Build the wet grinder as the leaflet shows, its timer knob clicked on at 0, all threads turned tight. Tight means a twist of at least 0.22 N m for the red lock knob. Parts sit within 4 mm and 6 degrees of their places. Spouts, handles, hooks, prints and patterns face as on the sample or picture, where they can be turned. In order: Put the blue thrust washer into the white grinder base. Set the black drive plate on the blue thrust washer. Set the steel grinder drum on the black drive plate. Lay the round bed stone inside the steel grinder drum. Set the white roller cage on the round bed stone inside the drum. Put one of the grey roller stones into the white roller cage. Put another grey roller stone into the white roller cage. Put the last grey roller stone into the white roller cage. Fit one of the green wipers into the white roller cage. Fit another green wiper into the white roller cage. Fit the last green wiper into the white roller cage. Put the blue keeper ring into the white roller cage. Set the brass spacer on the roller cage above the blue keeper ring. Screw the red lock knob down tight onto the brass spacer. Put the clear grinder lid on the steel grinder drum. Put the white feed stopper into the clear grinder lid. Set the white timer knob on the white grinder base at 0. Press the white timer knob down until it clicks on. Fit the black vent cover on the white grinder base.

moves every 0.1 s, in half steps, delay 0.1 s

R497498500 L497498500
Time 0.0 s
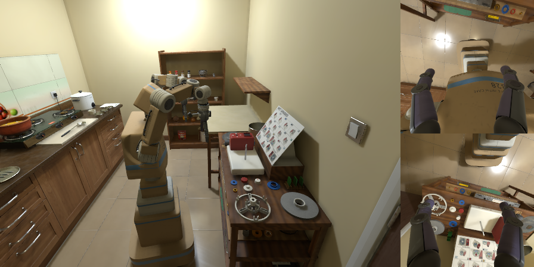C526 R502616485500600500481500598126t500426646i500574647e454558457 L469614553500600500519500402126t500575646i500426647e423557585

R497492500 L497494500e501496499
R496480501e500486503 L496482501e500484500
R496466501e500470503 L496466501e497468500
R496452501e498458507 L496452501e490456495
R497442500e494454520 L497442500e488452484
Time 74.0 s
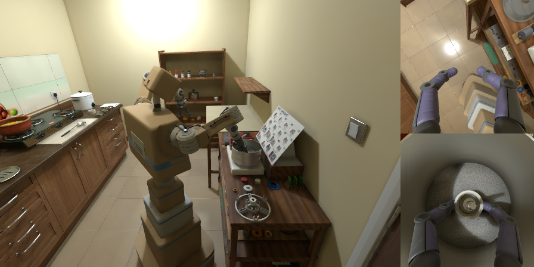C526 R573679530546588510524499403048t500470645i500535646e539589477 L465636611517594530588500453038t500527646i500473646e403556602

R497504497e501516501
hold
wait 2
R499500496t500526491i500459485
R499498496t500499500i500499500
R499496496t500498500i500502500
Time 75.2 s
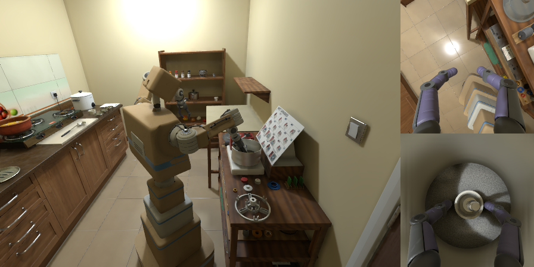C526 R573679531546588510524499403072t500457645i500545646e539591476 L465636611516594530588500453038t500527646i500473646e403557602

R499494496t500500501
R499476496
R500452497i500499500
R499422499
R497398494
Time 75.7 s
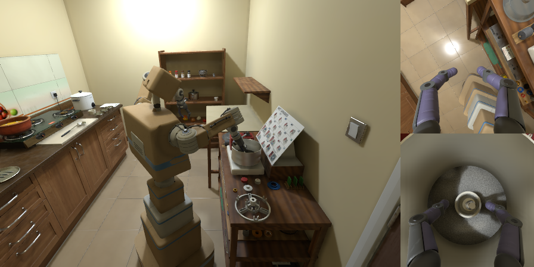C526 R573673530546588511524499403072t500456646i500544646e539585475 L465636611516594530588500453038t500527646i500473646e403557602

R495392472499510501500
R493398446498522504500e488424476
R487422416498536507500e486418464
R486446388500546508500e486418453
R482474372500554511500e499442443
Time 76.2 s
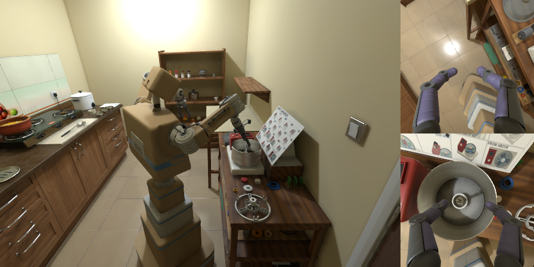C526 R572649518545589502506500400072t500456646i500544646e537564465 L465636611516594530588500453038t500527646i500473646e403557602

R484492368500558511500e508464441
R485512369501560510500e515482440
R485528369502560511500e526500434
R488542372502560511500
R492550377504558510500
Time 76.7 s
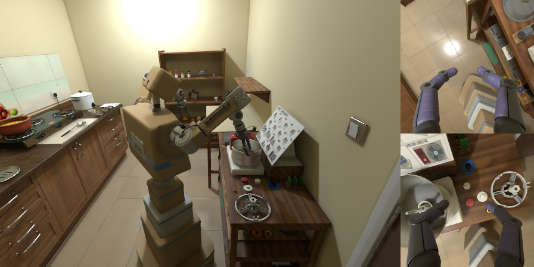C526 R568651484533593484456500410072t500456646i500544646e543560446 L465636611517594530588500453038t500527646i500473646e403556602

R496556381504554507500
R496562381504552507500
R494564382505548506500
R491564385505540506500
R487558395504532504500
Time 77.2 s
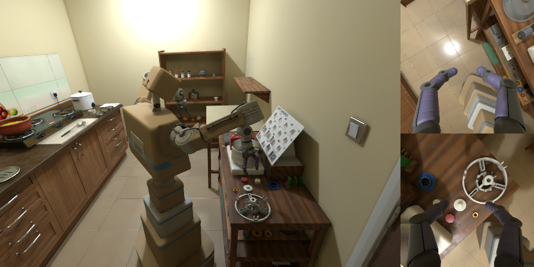C526 R567667453517596477420500440072t500456646i500544646e550572422 L465636611516594530588500453038t500527646i500473646e403557602

R485552407503526503500
R488538434501516499500
R489526456501510499500
R492510480
hold
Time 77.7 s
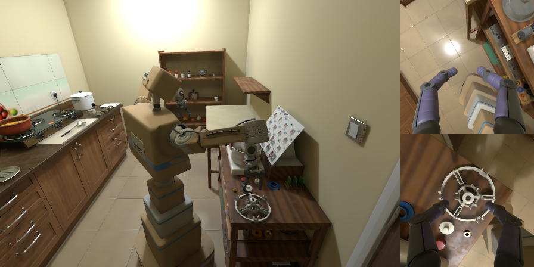C526 R564678435512597477411500455072t500456646i500544646e550580408 L465636610516594530588500453038t500527646i500473646e403556602

hold
hold
hold
hold
R499496501
hold
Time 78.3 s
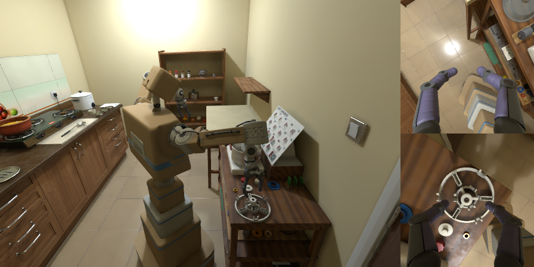C526 R564678435512597477411500454072t500456646i500544646e550580408 L465636610516594530588500453038t500527646i500473646e403556602

hold
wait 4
R500518500t500511500i500488500
R500540500e512536516
R500556500t500505499i500492499e514548512
R499558499500500500500t500521494i500469491e512552513
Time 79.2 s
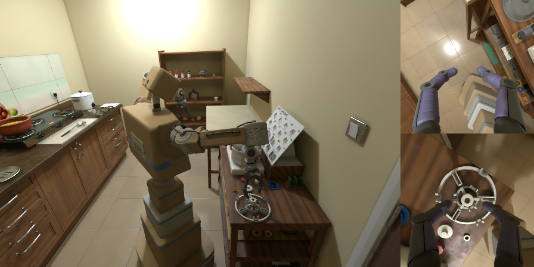C526 R564684435512597477411500454053t500465646i500534646e552586410 L465636610516594530588500453038t500527646i500473646e403556602

R499544499t500509498i500488498e508544509
R497526500t500522494i500472490e504528504
R497512500t500491503i500514504e501516499
Rt500488503i500517504
Rt500487503i500519504
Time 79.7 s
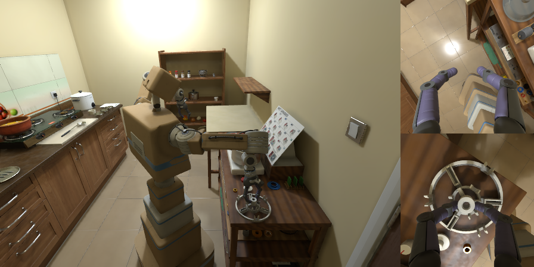C526 R565693435512597477411500454034t500473645i500524645e553592410 L465636610517594530588500453038t500527646i500473646e403556602

Rt500496501i500506501
Rt500505500i500495500
Rt500506499i500494499
Rt500506499i500494499
Rt500506500i500495500
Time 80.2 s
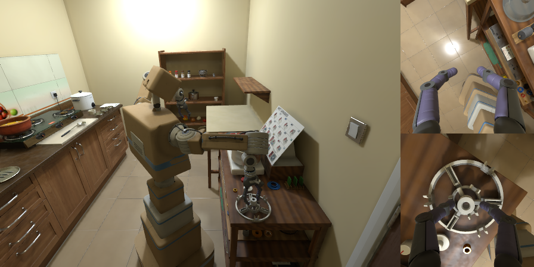C526 R565693435512597477411500454045t500470646i500531647e553592410 L465636610516594530588500453038t500527646i500473646e403556602

Rt500505500i500495500
Rt500505500i500495500
Rt500505500i500495500
Rt500499500i500495500
Rt500498500i500495500
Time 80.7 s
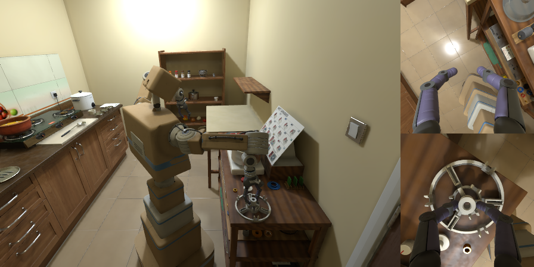C526 R565693435512597477411500454030t500477646i500524647e553592410 L465636610516594530588500453038t500527646i500473646e403556602

Rt500510497i500488496
Rt500530487i500463481
Rt500543474i500448459
Rt500545469i500444450
Ri500443450
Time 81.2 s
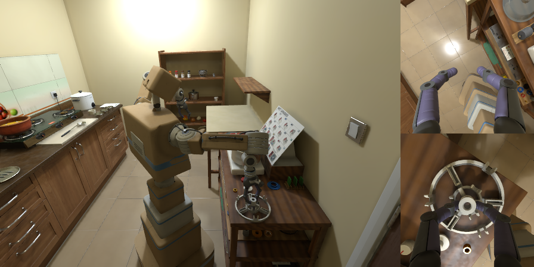C526 R565693435511597477411500454024t500480645i500521646e553592410 L465636610516594530588500453038t500527646i500473646e403556602

hold
Rt500543471
hold
R497494500
R497482503499496499500
R498464510499490499500
R500444527500478500500
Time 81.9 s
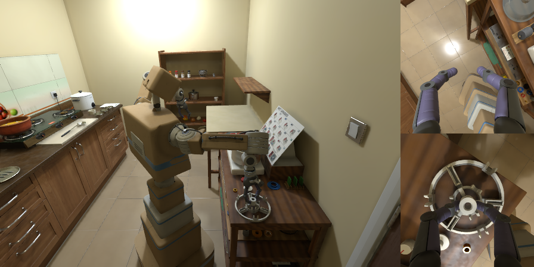C526 R565691435512596477412500452024t500481645i500521646e553591410 L465636610516594530588500453038t500527646i500473646e403556602

R501428545500464500500
R501412562500450500500
R499404575500440500500e493428539
R500404579500434500500e487422545
R500404582500430500500e482424536
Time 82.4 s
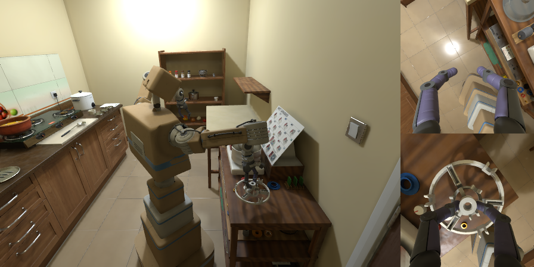C526 R565671450521597484439500421024t500481645i500521646e551576417 L465636610516594530588500453038t500527646i500473646e403557602

R498404586500426500500e476426536
R498408586500422500500e473434533
R497414588499422501500e476448530
R498420592500424500500e480460532
R501428600500424500500e484468542
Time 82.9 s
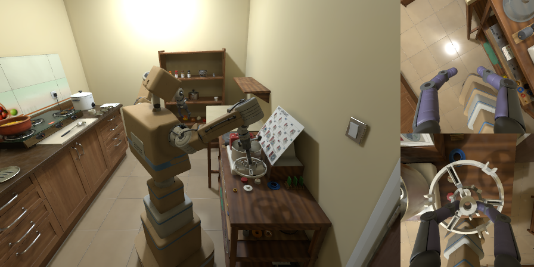C526 R565647474526597500503499400024t500481645i500521646e544560425 L465636610516594530588500453038t500527646i500473646e403557602

R502442605500424500500e488476552
R507462613501424501500e496494566
R514484618501430501500
R521504617501438499500
R527516617501446499500
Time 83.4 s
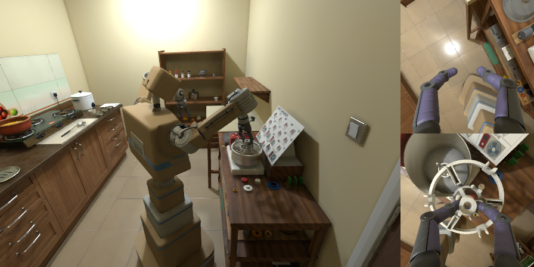C526 R567638504519597516564500423024t500481645i500521646e542558443 L465636611516594530588500453038t500527646i500473646e403556602

R530522606501458499500
R528520592503468497500
R520514566503478497500
R513508540501488499500
R507504516501494499500
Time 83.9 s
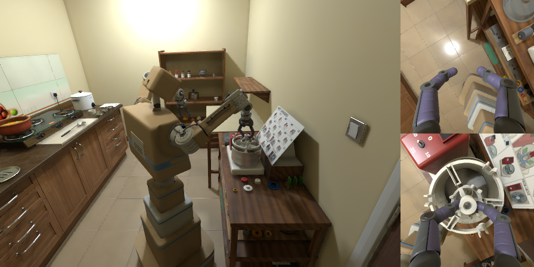C526 R573642529514597521585500447024t500481645i500521646e539565464 L465636611516594530588500453038t500527646i500473646e403556602

R503500503
hold
hold
R499498496
hold
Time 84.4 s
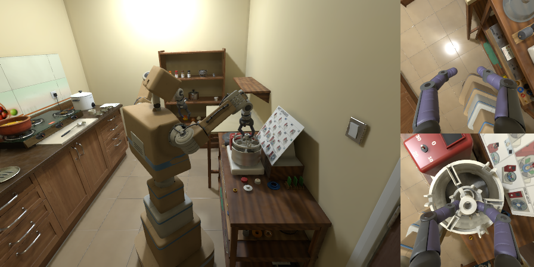C526 R574643530514597522586499449024t500481645i500521646e539566465 L465636611517594530588500453038t500527646i500473646e403556602

R497498494
R499500493
hold
hold
hold
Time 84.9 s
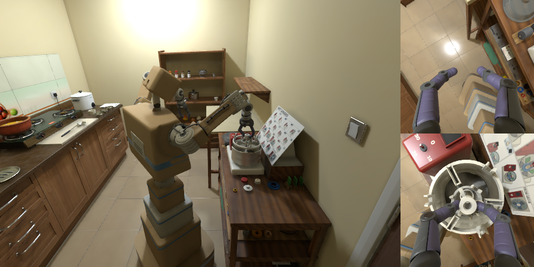C526 R574644530514597522586499449024t500481645i500521646e539566464 L465636611516594530588500453038t500527646i500473646e403556602

hold
hold
hold
hold
hold
R497494497
Rt500542472i500443449
hold
hold
R499498496
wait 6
R499512496499500499500
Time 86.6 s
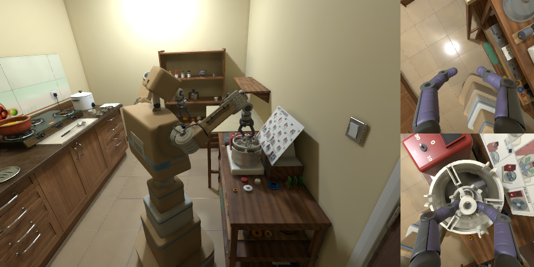C526 R574643530514597522586499449024t500481645i500521646e539566464 L465636611516594530588500453038t500527646i500473646e403556602

R499526493497498497500
R497530494
R499524496
R499518496
R499518496
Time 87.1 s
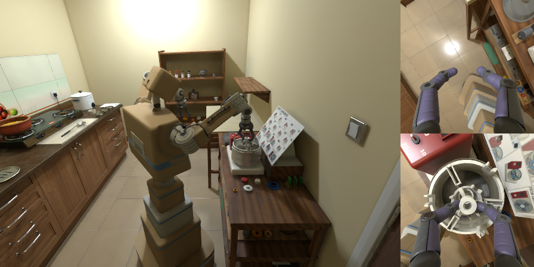C526 R574650529515597521586498449024t500481645i500521646e540569465 L465636611516594530588500453038t500527646i500473646e403556602

R497518497
R497518497
R497518497
R499518496
R500518497
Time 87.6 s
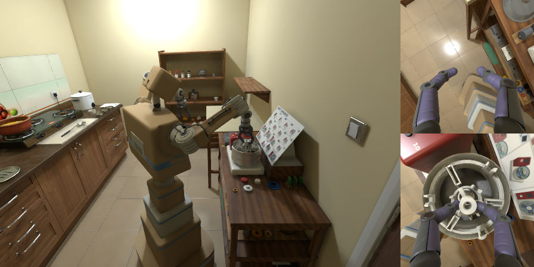C526 R574656529515597521586498449024t500481645i500521646e542572465 L465636611517594530588500453038t500527646i500473646e403556602

R500516497
R497518497
R497522497
R497532497
R497542497
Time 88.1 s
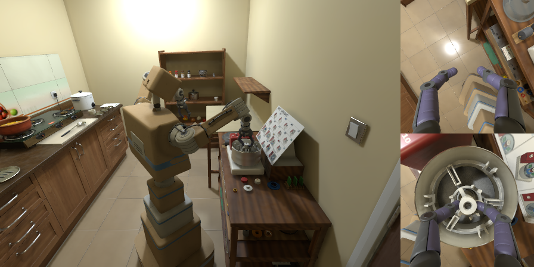C526 R574663529515597521586498449024t500481645i500521646e543576466 L465636611517594530588500453038t500527646i500473646e403556602

R499536496
R500524497
R499510499
R497502497
hold
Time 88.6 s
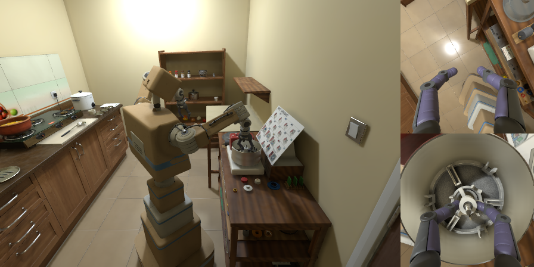C526 R574669529515597521586498449024t500481645i500521646e544580467 L465636611516594530588500453038t500527646i500473646e403556602

hold
Rt500534482i500450465
Rt500512496i500480493
Rt500499500i500501500
Rt500497500i500503500
Rt500496500i500504500
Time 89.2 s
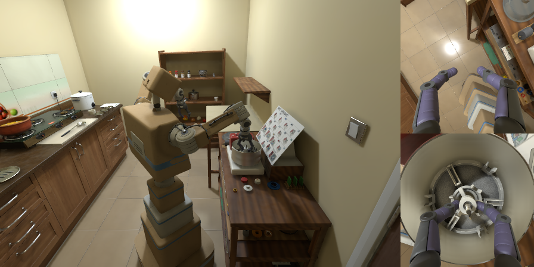C526 R574669529515597521586498449028t500478645i500523646e544580466 L465636611517594530588500453038t500527646i500473646e403556602

Rt500492500i500507500
Rt500492500i500507500
Rt500495500i500504500
Rt500498501
R499496496
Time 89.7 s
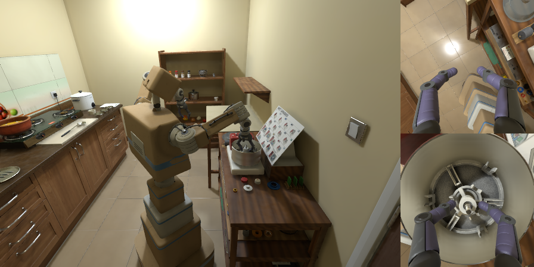C526 R574669529515597521586498449045t500469646i500530646e544580466 L465636611516594530588500453038t500527646i500473646e403556602

R500494497
hold
hold
hold
R497478497
R497452494
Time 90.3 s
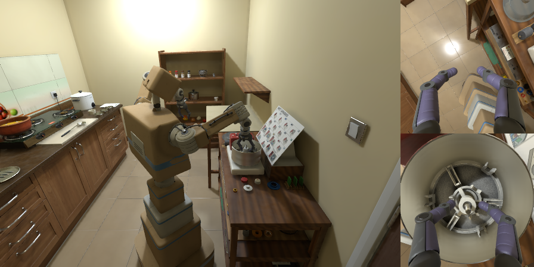C526 R574668529515597521586498449045t500469646i500530646e544579466 L465636611516594530588500453038t500527646i500473646e403556602

R496422490500506500500
R495406477501514501500
R488412443503532500500
R484426406504548499500
R482444383506558497500
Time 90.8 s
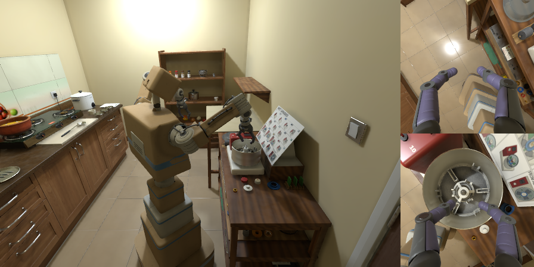C526 R572647519520596520573499432045t500469646i500530646e544565453 L465636611517594530588500453038t500527646i500473646e403556602

R480458376504560496500
R479466372504558496500
R479470375503554497500e493478413
R480476385501546499500e486480423
R481480397500538497500e478476436
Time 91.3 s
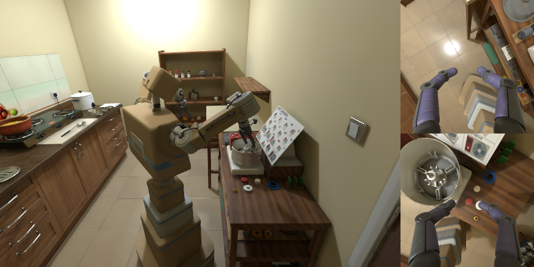C526 R568638487531594512533501406045t500469646i500530646e544558427 L465636610516594530588500453038t500527646i500473646e403557602

R484484422499526499500e482482451
R491488449497514500500e488490470
R495494474499508501500
R496498490
hold
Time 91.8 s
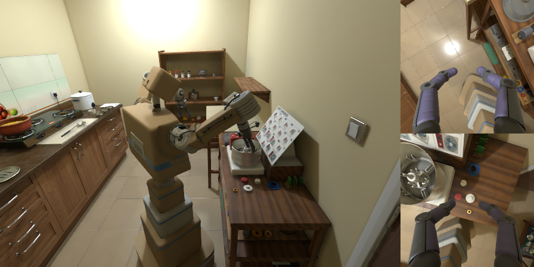C526 R566636475533594508520501402045t500469646i500530646e541556418 L465636611516594530588500453038t500527646i500473646e403557602

R499498499
hold
B500501496
B501503487
B502506477
B503509468
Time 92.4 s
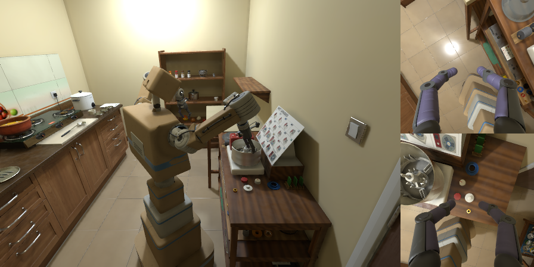C526 R566636472534594507518501402045t500469646i500530646e538556416 L468636610517594530587500450038t500527646i500473646e407557605

B503512460
B504514451
B505516444
B506517437
B506519431
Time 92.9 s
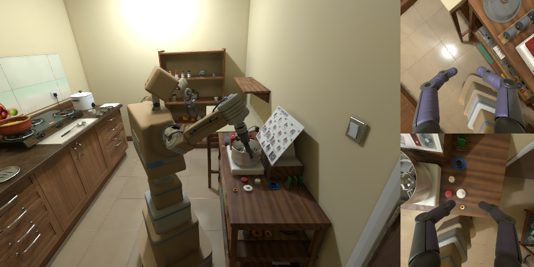C526 R560636458534594501501501400045t500469646i500530646e522556406 L486636610522594526577500436038t500527646i500473646e428557615

B507521424
B507521422
B507522420
B508523416
B508523417
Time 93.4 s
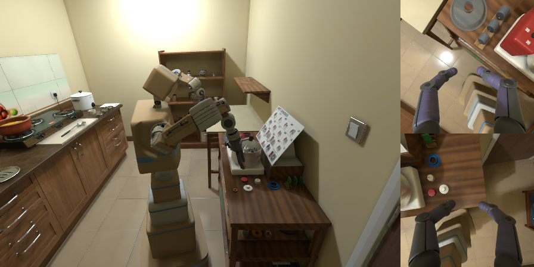C526 R545636435533594491473501404045t500469646i500530646e493556396 L517636602528594519556500417038t500527646i500473646e463557623

B508523414
B507523416
B507521421
B507521423
B507520429
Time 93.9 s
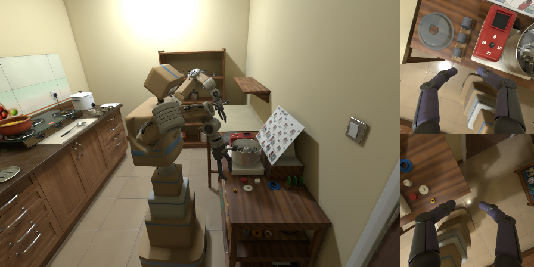C526 R522636417529594482445501416045t500469646i500530646e462556395 L546636584533594510529500404038t500527646i500473646e501557621

B506518435
B505516440
B504514448
B504512456
B503510464
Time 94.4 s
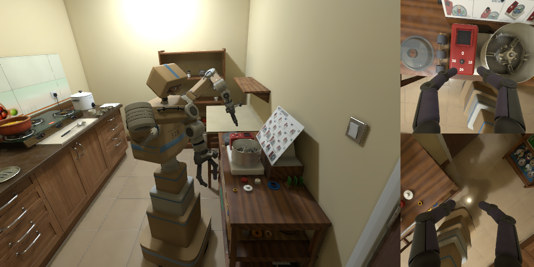C526 R503636408524594476428501431045t500469646i500530646e440556400 L563636566534594502507500400038t500527646i500473646e525557613

B502508474
B501505484
B501502492
hold
hold
